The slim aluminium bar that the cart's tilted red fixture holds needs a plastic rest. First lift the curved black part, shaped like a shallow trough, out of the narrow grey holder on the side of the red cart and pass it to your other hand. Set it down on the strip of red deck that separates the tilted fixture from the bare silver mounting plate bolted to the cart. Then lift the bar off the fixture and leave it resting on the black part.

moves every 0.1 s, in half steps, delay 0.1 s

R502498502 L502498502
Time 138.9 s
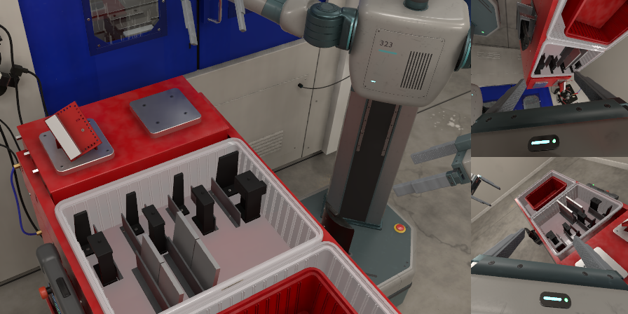C543 R495698579520566428410542513128e485710692 L599715477431566529451486414128e704720494

L501508508500496498500
L496522516502488496500
R504498502 L489544531503478490500
L482562544505468486500
L477576554504462484500
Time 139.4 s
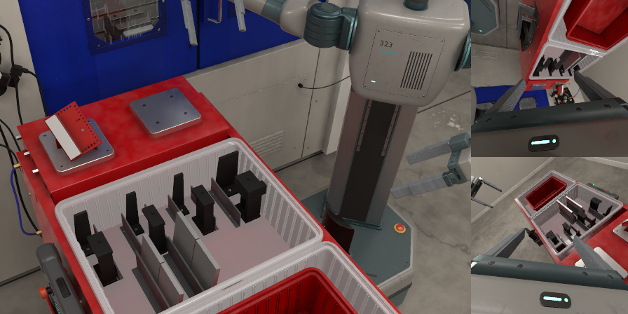C543 R495698579520566428410542513128e485710692 L597721480432569523459490409128e706723495

L475584559506458481500
L474588561506458481500
L474590561506458481500
L475590561506456481500
L476588563506456481500
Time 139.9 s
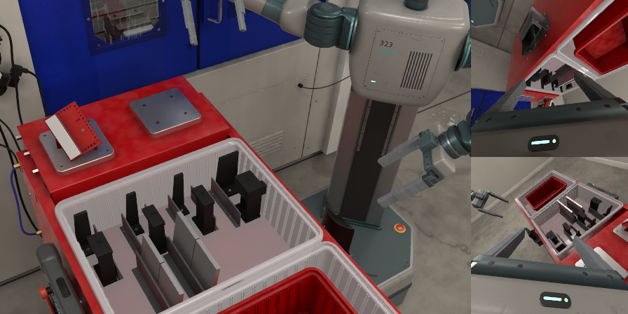C543 R495698579520566428410542513128e485710692 L592739492438578506487497401128e708728496

L476588563506456479500
L476588563506456479500
L478588562506456479500
L478588562506456479500
L477594560508456479500
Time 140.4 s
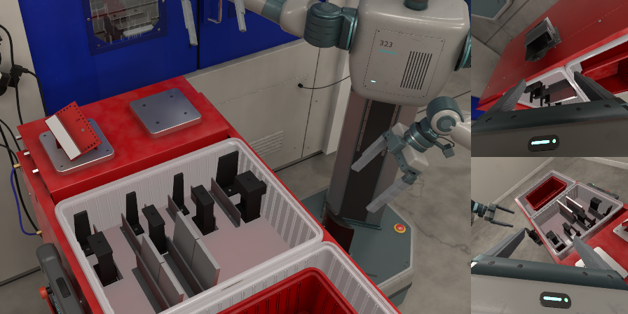C543 R495698579520566428410542513128e485710691 L586757504450586492518501402128e698731495

L477600552506454479500
L478608542506456481500
L478612526504458482500
L483602514505466486500
L488584505503474488500
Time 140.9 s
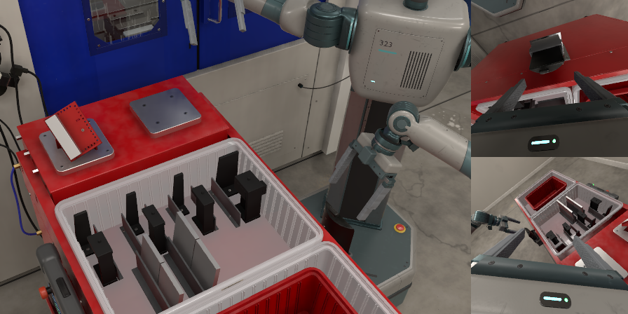C543 R495698579520566428410542513128e485709691 L581779512466592483547501412128e682739496

L494556501
L498530500502492496500
hold
hold
hold
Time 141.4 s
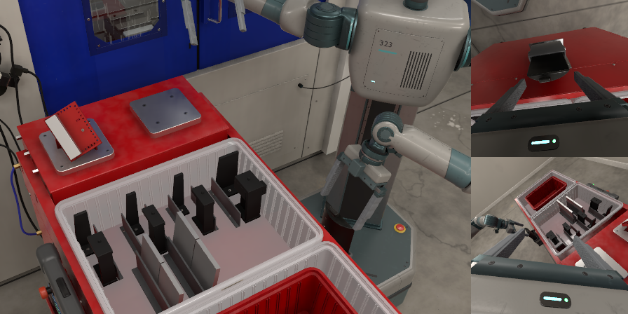C543 R495698579520566428410542513128e485709691 L580786511471594482553500415128e679743498

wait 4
L504496502
hold
hold
hold
L500514502
L498530502
L496546502
L496552502498500502500
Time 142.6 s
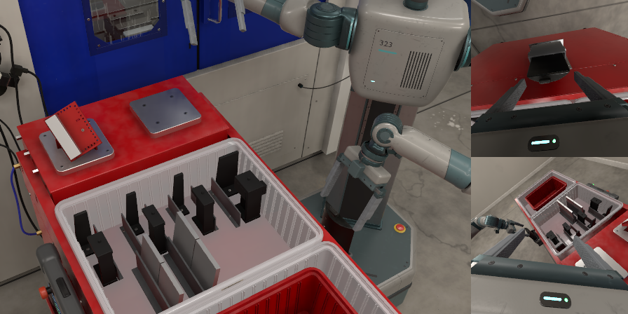C543 R495698579520566428410542513128e485709691 L580789512471594482553500415128e679745498

L496556500
L498558500
L498552500
L500542500
L502528500
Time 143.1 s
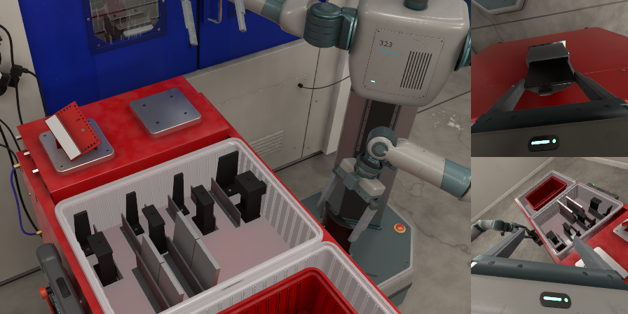C543 R495698579520566428410542513128e485709691 L579800511470594481553500415128e680752501

hold
hold
hold
hold
L502498502500500500460
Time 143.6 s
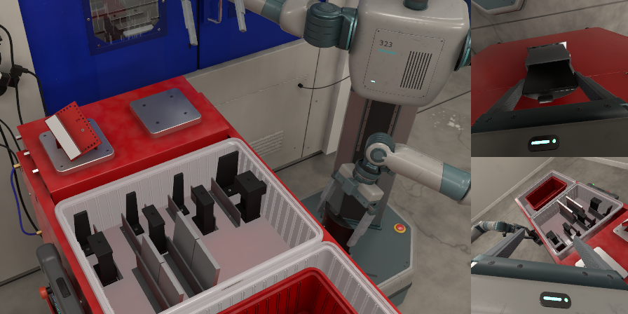C543 R495698579520566428410542513128e485709691 L579803511470593481553500415128e680753501

L502498502500500500460
L502498502500500500460
L500498502500500500490
L500494502500500500490
L502472502500500500490
L502444502
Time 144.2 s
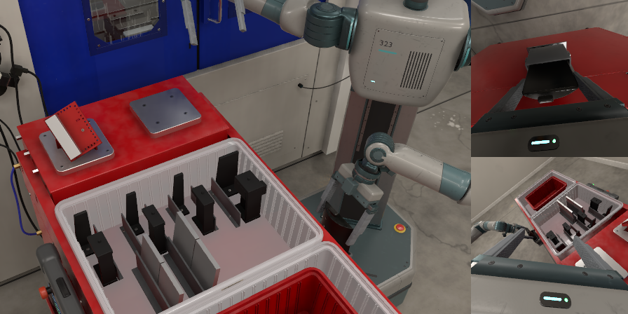C543 R495698579520566428410542513128e485710691 L579802511470594481553500415121e680753501

L502408502
L504380502
L504360504
L504352504
L502348504
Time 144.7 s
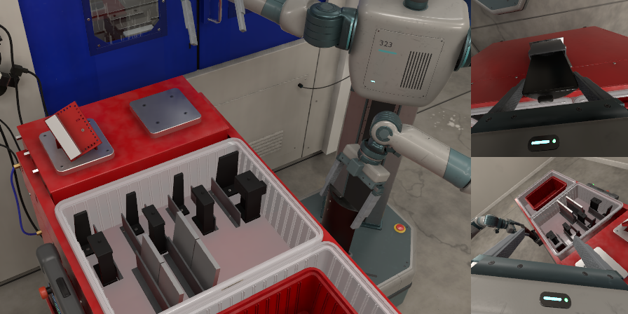C543 R495698579520566428410542513128e485710691 L579779511470594481553500415121e677739497

L496350504504496502500e478380480
L485360509512488503500e471380487
L471376515520478504500e463394493
L458404522529472507500
L450432525531468509500
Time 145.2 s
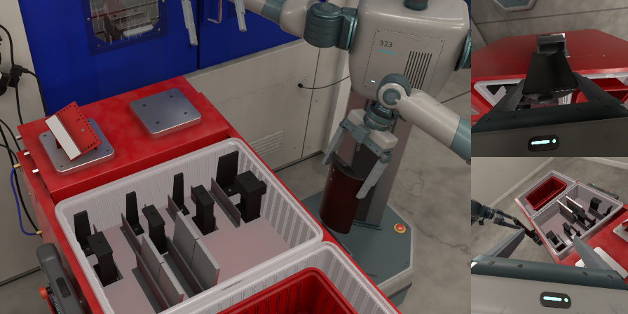C543 R495698579520566428410542513128e485710691 L575753513470595488561509421121e670719494

R502496498503494506500 L446450525533466509500
R503494492505488512500 L444458523535464509500
R503492486508482519500 L444460523535464509500
R504490480510476525500 L444460523535464509500
R504490478513472531500 L442460523535464509500
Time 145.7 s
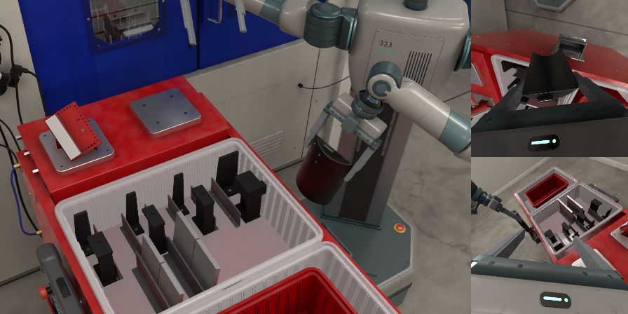C543 R495697577520570432406533506128e481707685 L564744518466594503577529443121e661717496

R502490476515470533500 L442460525535464509500
R502490474515468533500 L442460525535464509500
R502488474515468533500 L442460523535464509500
R502488474515468533500 L442458523535464509500
R500488476515470533500 L444460521535464509500
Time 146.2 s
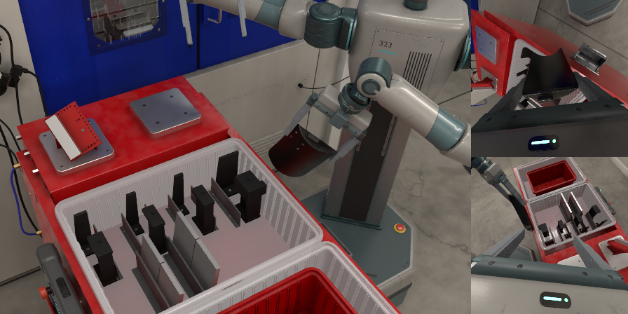C543 R494695572517581444401511487128e470705663 L551737522459590516586544473121e653717499

R500490480512476525500 L457468518527472508500
R503492488508484517500 L471476513519480506500
R503494494505490512500 L483484510513488505500
R504494498503492510500 L489486509508490503500
R504494496503492510500e497498466 L489486509508492503500
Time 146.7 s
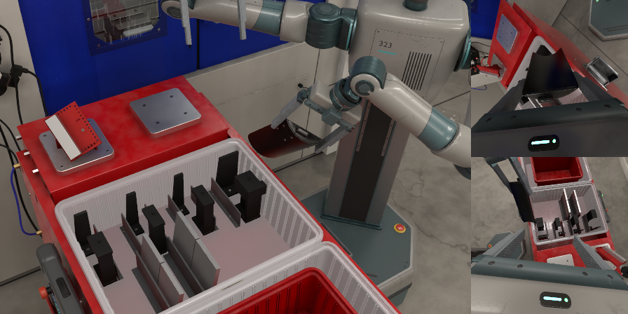C543 R494694569512586451403500475128e466706645 L544732525453585522586550492121e649718500

R503496494505492508500e500494476 L489488507508492503500
R503496494505492508500e501488486 L488488505508492503500
R502496496505492508500e503484492 L488490505508492503500
R502494496503492508500e504482498 L489488507508492503500
R504494496503492510500e502484496 L489488507508490503500
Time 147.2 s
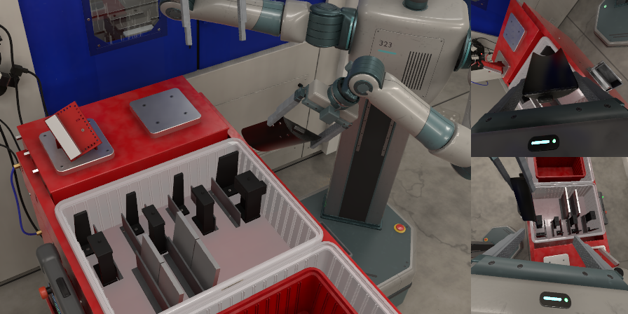C543 R494694567510588454405495470128e465703641 L541730526450583525586551500121e648718501

R503494494503492510500e504480500 L487486507508490503500
R501494494505492510500 L485484507510490503500
R501494494505492510500e504474500 L485484507510490503500
R501494494505490510500 L485484507510490503500
R501494494503490510500 L485486507510488503500
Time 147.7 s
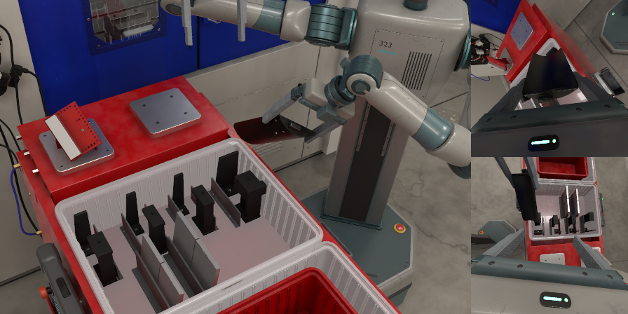C543 R493693566507590457407490464128e466699641 L538728527447581526585552510121e646719502

R501492490505486516500e504470496 L477480510514484505500
R501490484508480521500e507454491 L465472513523476506500
R498486478513474529500e511436485 L451464517529470507500
R496486476515470533500e512432483 L446460519533466509500
R496486476515470535500e514432479 L444456519535466509500
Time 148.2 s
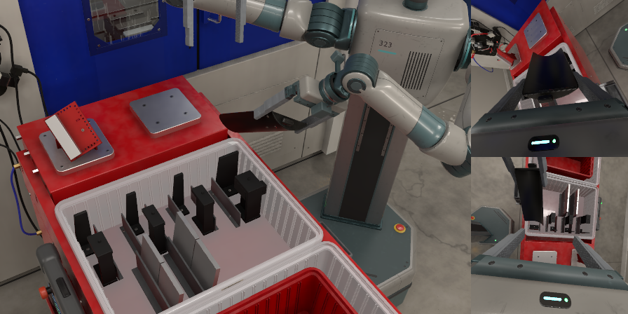C543 R493692562499593464416480450128e467690638 L530723529440574529579552532121e642719503

R498488474515468533500e514438477 L442456519537464509500
R501494470515468533500e513444471 L442456519537464509500
R506508461515468533500e513452465 L442456519535464509500
R516530452513470533500 L444456519535464511500
R525552443513472531500 L445458515533466509500
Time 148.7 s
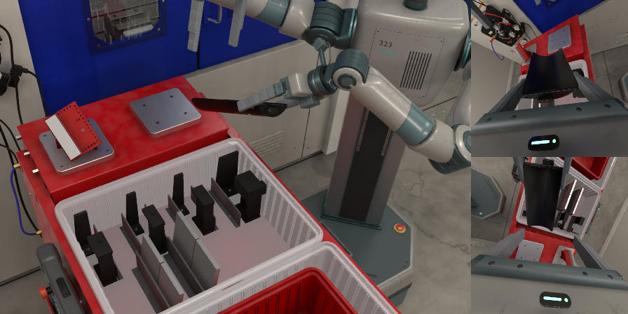C543 R493692555485595472435469430128e470678632 L518715533428563530565544562121e636721507

R529560445510476525500 L451462515531470509500e470512519
R526556453508482519500 L461470512525476508500e471508517
R521540470503488512500 L475478510516484504500e479510514
R513522485 L489486507508490503500
hold
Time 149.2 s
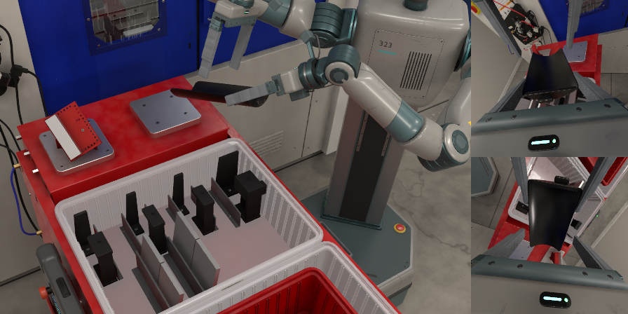C543 R497702546475594475448466422128e471676626 L510710535422556527552535578121e631722510

hold
hold
R504498502
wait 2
R506496503
hold
R506496503
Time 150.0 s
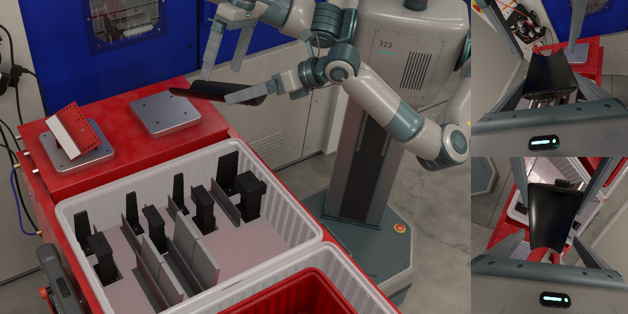C543 R497703546475594475448465422128e471676626 L510709535421555527551535579121e631722510

hold
R504496504
hold
hold
R504510496502498500500
R505524489
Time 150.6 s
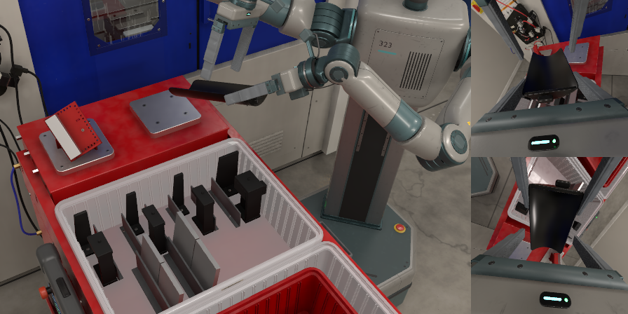C543 R497703546475594475449466421128e471676625 L510709535421556527551535579121e631722510

R506536483
R506536483
R507534485
R505528487
R505518493
